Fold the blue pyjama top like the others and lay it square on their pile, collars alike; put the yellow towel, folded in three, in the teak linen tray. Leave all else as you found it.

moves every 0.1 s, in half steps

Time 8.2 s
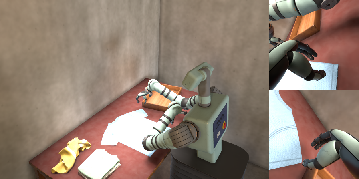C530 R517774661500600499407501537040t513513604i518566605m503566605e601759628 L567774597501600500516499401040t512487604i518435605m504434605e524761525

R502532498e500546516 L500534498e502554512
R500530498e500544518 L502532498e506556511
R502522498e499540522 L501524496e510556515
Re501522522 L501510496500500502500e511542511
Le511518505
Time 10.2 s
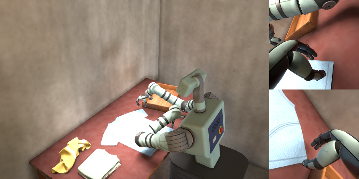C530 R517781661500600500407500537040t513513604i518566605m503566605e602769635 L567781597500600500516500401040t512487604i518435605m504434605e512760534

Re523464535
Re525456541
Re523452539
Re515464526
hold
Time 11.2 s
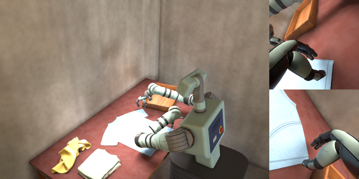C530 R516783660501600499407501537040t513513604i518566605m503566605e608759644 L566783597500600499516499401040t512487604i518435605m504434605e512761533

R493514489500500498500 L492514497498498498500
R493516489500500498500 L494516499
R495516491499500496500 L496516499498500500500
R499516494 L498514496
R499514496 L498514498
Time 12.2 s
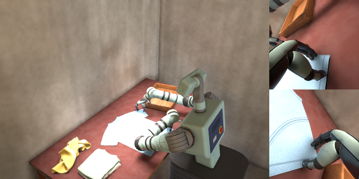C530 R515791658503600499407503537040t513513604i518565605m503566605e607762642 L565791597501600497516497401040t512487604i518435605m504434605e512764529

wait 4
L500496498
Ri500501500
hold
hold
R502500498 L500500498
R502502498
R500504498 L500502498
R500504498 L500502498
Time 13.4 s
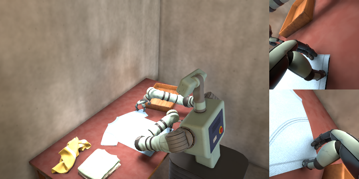C530 R515791658503600499407503537040t513513604i518565605m503566605e607762641 L565791597501600497516497401040t512487604i518434605m504434605e512764529

Lt500500501m500500501
hold
hold
R502506498502500504500 L500502498506500501500
R503506496505500509500i500502500 L499502496512500502500
Ri500502501m500500501 L501502496508500501500
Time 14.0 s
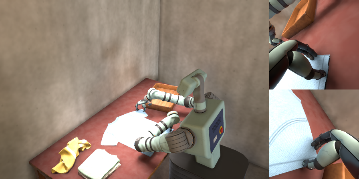C530 R515791658498600501407498537040t512514604i518566605m503566605e609763641 L565791597499600503516503401039t512487605i518434605m504434606e511765528

R500506498500500502500 L500504498
Ri500499500 Lt501501500
hold
Rt501502501i500496500m500496500 Lt501497500i500503500m500503500
Rt501505501i500495500m500494500 Lt500495500i500505500m500506500
Rt501505500i500495500
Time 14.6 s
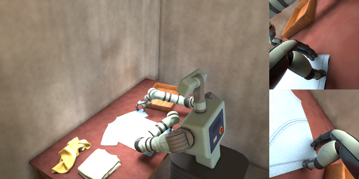C530 R515791658498600501407498537037t512513605i518563606m503562606e609763641 L565791597500600503516503401036t513486605i518438605m504438606e511765527

Rt501505500i500494500m500494500 Li500505500m500506500
Rt501506500i500494500m500494500 Lt500495500i500504500m500506500
R500506500t501501500i500494500m500494499 Li500504500m500506500
Ri500493500m500493499 Lt500494500i500504500m500506499
Ri500493500m500493500 Lt500499499i500504500m500506499
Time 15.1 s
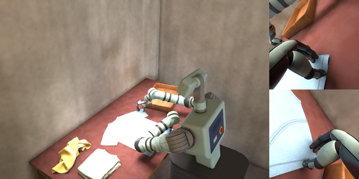C530 R515791658498600501407498537029t512513605i518556606m503554605e609763641 L565791596500600503516503401028t512485605i518444605m504445605e511765527

Ri500493500m500495500 Li500504500m500506499
Ri500492499m500495500 Lt500499500i500504500m500505500
Rm500494499 Lt500499500i500504500m500505500
Ri500496499m500494500 Li500505500m500505500
Rm500494500 Li500505500m500505500
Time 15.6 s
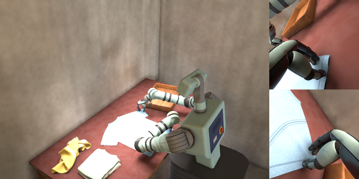C530 R515791658497600501407497537023t512513605i518550606m503547606e609763641 L565791597500600503516503401023t513486604i518450605m504452605e511765527

Rm500494500 Li500505500m500505500
Rt501504500i500498500m500499500 Li500505500m500506500
Rt501509499i500495498m500498498 Li500505500m500506499
Rt501514498i500492498m500496498 Li500506499
Rt501515498i499492497 Li500506499m500500499
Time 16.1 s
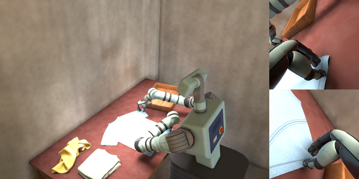C530 R515791658498600501407497537015t512515604i518544604m503542605e609763641 L565791597499600503516503401016t512486604i518457605m503458605e511765527

Li500505499
Rt501512498i500497499m500498499 Li500504499
Ri500498500m500498499 Lt500495500i499500500m500501500
Ri500498500m500497499 Lt501491499i500502499m500502499
Rt501508499i500498500 Lt501486498i499504498m500504499
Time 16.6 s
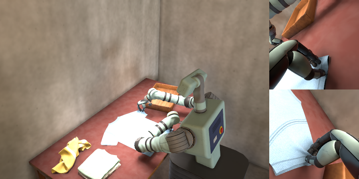C530 R515792658498600501407498537002t512525603i517540603m503539604e609764641 L565791597500600503516503401013t512484604i517460604m503458604e511765527

Ri500497500m501497500
hold
Rt501507499i500497500m500497500 Lt501492499i500503500m500503500
Ri500497499
Rt501508498m500497499 Lt501493499i500503499m500503500
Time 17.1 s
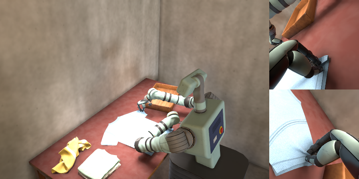C530 R515791658498600501407497537000t512525604i518538604m503537604e609764641 L565791597500600503516503401000t513475603i517464603m503462604e511766527

Rt501509498i499496498 Lt501493499i500504498m500503499
Lt501492499m501504499
hold
Lt501491498
Lm500502499
hold
Rt501511497i500495498m500496499 Lt501489497i499504498m500503498
Rt502520493i499489495m501493497 Lt502480494i498509495m500506497
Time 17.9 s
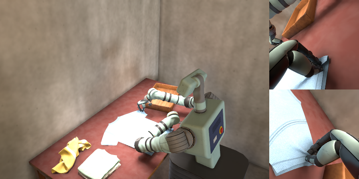C530 R515791658498600501407497537000t512525604i517538604m504537605e609764641 L565791597500600503516503401000t513475604i518465603m504464604e511766527

R500502500t504529487i498483490m501491494 L500500500t503472488i497515491m501509495
Rt504530487i498483490 Lt503472487
Rt504531487i497483490 Lt503472487
R502502498 Li497515490
Rt504531486 Li497516490
Ri497482489m501491494 Lt504473487
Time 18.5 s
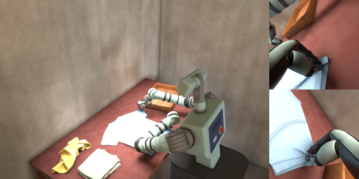C530 R515791658498600501407497537000t513526604i518537604m504537604e609764641 L565791597500600503516503401000t512472603i517465603m503465604e511766527

Rt504531486
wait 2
R497488494502498500500 L499492496504500498500
R495472491502498498500 L497486494506502497500
R492462487502498498500 L497484492506502497500
R492462485504498498500 L497482490506502497500
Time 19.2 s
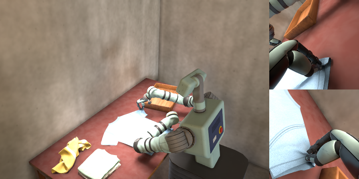C530 R513786657499600503407498536000t513526604i518538604m504537604e608762642 L564789596502600507515506401000t512472603i517465603m503465604e510766526

R490462483504498498500 L497482490505502495500
R488464481502496498500 L497484490505502495500
R485464480502496498500 L495484491506502497500
R485466476501498496500 L495484491506502497500
R483466474503498496500 L494484489506502497500
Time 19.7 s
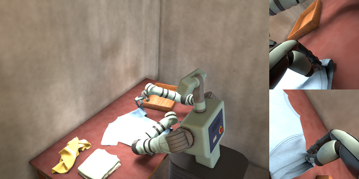C530 R510777651502600505406500533000t513526604i518538604m504537604e602757643 L563785594505599512513511402000t512472603i517465603m503465604e507765523

R482468472 L492486487506502497500
R482470472502498498500 L492486487505502495500
R480472472502498498500 L492486487505502495500
R478474469502498498500 L492488485506502497500
R478476467502496498500 L492488485504502498500
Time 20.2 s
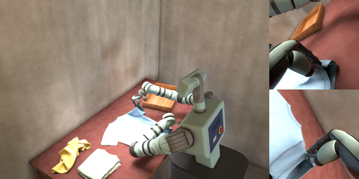C530 R504770644504600507405502531000t513526604i518538604m504537604e594753641 L560782591508598517512516402000t512471603i517465603m503465604e504766518

R478478467504496498500 L492488485503502496500
R478480469 L492490487506502497500
R487486479 L495494491504502499500
hold
hold
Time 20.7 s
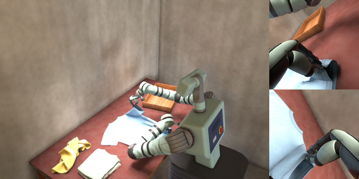C530 R500767639505600508405502530000t513526604i518538604m504537604e588751640 L559781589510598519511518402000t512471603i517465603m503465604e502766514

hold
hold
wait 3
R488492481502498498500 L497494492504502498500
R475486465503498496500 L492492485505502495500
R470486457504498498500 L487492479505502495500
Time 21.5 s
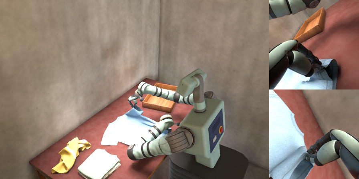C530 R498766637506599509404503529000t513526604i518538604m504537604e585749638 L558780589512597521510519402000t512471603i517465603m503465604e500766511

R470488457504496498500 L487492479506502497500
R473492459 L490494483506502497500
R473496459502498498500 L492496485505504495500
R473500459502498498500 L490498483505504495500
R473504459504496498500 L490498483508502497500
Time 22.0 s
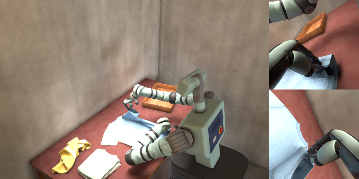C530 R490765625509599512404505527000t513526604i518538604m504537604e575747631 L555779583516595526508525403000t512471603i517466603m503465604e497767502

R473506461504496498500 L490500483508502497500
R473510463502498498500 L490502483505502495500
R475512465502498498500 L490502485505502495500
R478516467504496498500 L492504487506502497500
R480518466 L492506487506504497500
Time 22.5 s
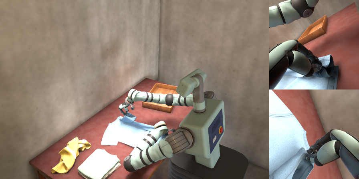C530 R483769616511598515403507525000t513526604i518538604m504537604e568745623 L552780580520593531508530405000t512471603i517466603m503464604e496768492

R480520468502498500500 L492506487505504495500
R480524472504498498500 L492508487507502495500
R483528474504496498500 L494510489507502495500
R485528476 L495510491506502497500
R489526479502498498500 L495508493506502497500
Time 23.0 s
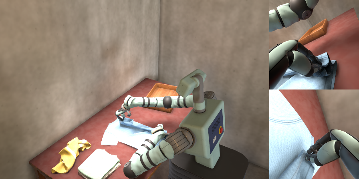C530 R477776608513598518403509522000t513526604i518538604m504537604e563746616 L550783577525590536506536407000t512471603i517466603m503464604e496769482

R494516489 L499504494
L502500498
R504496499
hold
hold
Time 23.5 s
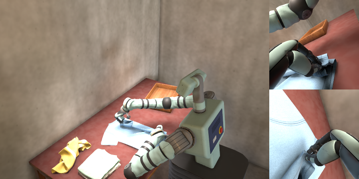C530 R475780606514597519403510522000t513526604i518538604m504537604e562746614 L549784576526589538506537407000t512471603i517466603m503464605e497769479

hold
L504498501
R504496501 L504498503
hold
hold
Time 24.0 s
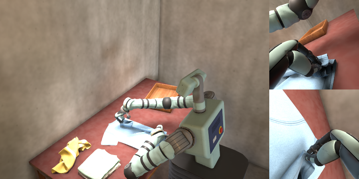C530 R475780606514597519403510522000t513526604i518538604m504537604e562746614 L549784576526589538506537407000t512471603i517466603m503464605e497769480

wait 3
R504496501
R509494507504500498500 L504496501502500500500e494494503
R514490512505500495500 L506496503502502498500e496496502
R514488514507498495500 L507498505504502498500e500502500
R516490516509498493500 L507498505504500498500
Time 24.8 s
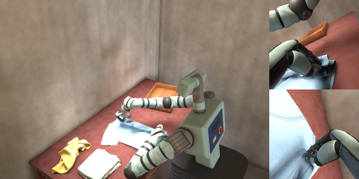C530 R478778609517596523403512521000t513526604i518538604m504537604e563746616 L550784577527588539506539408000t512471603i517466603m503464605e497769480

R518492518511500491500 L506498503504500498500
R516490518511500491500 L506498503506502497500
R516492514513498490500 L506500503506502497500
R514494512513498490500 L504498503505500495500
R511496511513500490500 L504498501507500495500
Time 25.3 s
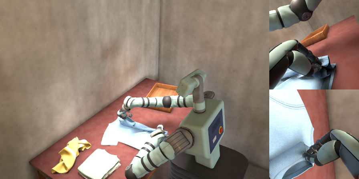C530 R481777614525591534404518522000t513526604i518538604m504537604e562745616 L551784578531585543507543410000t512471603i517466603m503464605e498771479

R509496507515500490500 L504498501508502497500
R506498501513500490500 L504500499506502497500
R502500498511500491500 L502500500505500495500
R499506496509498493500 L502500498
R499512494507498495500 L501502496504500498500
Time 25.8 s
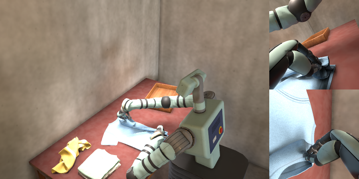C530 R482778614532584543406523524000t513526604i518538604m504537604e560743613 L551785578534582547508547412000t512471603i517466603m503464605e500773476

R497516492507500495500 L501504496504500498500
R496516488507500495500 L501504496504500498500
R496516488506500497500 L499504496504500498500
R494518489506500497500 L499504496
R494516489506500497500 L501502496502500500500
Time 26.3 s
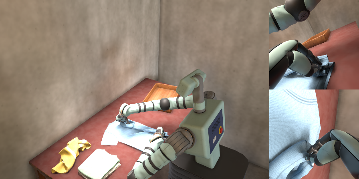C530 R480784611536580549407526526000t513526604i518538604m504537604e557743607 L551787577536579550509550414000t511471603i517466603m503464605e502774472

R496512488504500498500 L501502496502500500500
R499506492
L502498500
hold
hold
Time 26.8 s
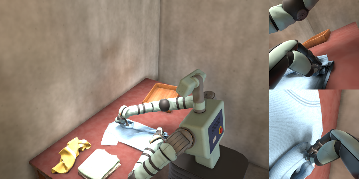C530 R479786610536579550407527526000t513526604i518538604m504537604e556743603 L551787577536579550509550414000t511471603i517466603m503464605e502774471

hold
hold
R504490501
R504484501
R504480501
R504478501498500502500
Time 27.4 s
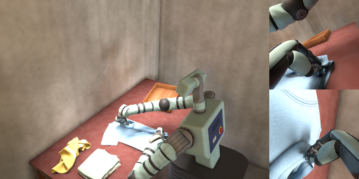C530 R479783610536579550407526526000t513526604i518538604m504537604e556742604 L551787577536579550509550414000t511471603i517466603m503464605e502774471

R506478501
R506478503
R506476503498500500500
R506474503496500502500
R509474505496500502500
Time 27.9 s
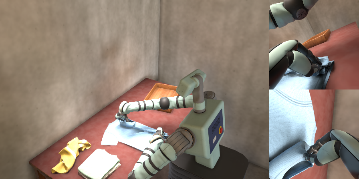C530 R480778611535580548407526525000t513526604i518538604m504537604e556741607 L551787577536579550509550414000t511471603i517466603m503464605e502774471

R511472509496500502500
R514470514495500505500
R517468520493500505500e515492534
R521466525491500507500e519494538
R524468529491500507500
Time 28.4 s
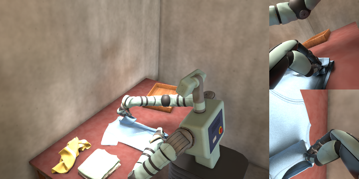C530 R483770615531585543405522523000t513526604i518538604m504537604e560740615 L551787577536579550509550414000t511471603i517466603m503464605e502774471

R526476531491500505500
R526484531491500505500
R529490535491502507500
R531494538491502505500
R533496540491500505500
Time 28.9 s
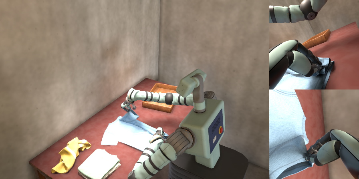C530 R489767624526590536404519522000t513526604i518538604m504537604e568743625 L551787577536579550509550414000t511471603i517466603m503464605e502774471

R531496538491500507500 Li497515491
R526496529491500507500
R517496520493500505500
R504500503500500500500
R494502489505500495500
